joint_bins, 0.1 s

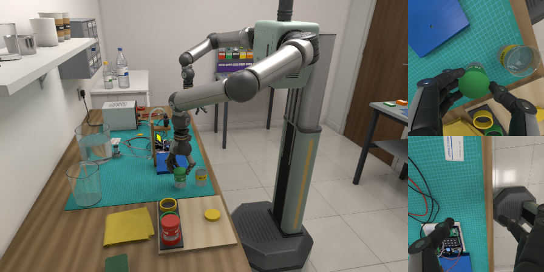R joints 77 63 -97 110 -74 -12 -43, 440 -334 138, 0 0 -100, -100 1 0, 80, tips 0 -50 145, 23 102 129, 0 48 146, -23 102 130. L joints 75 37 -101 86 -68 -11 104, 539 213 82, 3 -2 -100, -83 56 -3, 51, tips 0 31 143, 23 -28 145, 0 -37 147, -23 -29 146. Torso joints 812. Base. Camera 613 1211 710, -16 -89 -42, -99 17 1

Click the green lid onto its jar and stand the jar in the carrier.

128 128 128 127 128 128 128 162 128 128 128 128 128 128 128 128 128 128 128 128 127 127 128 126 129 128 127 73 128 128 128 128 128 128 128 128 128 128 128 128 128 128 128 128
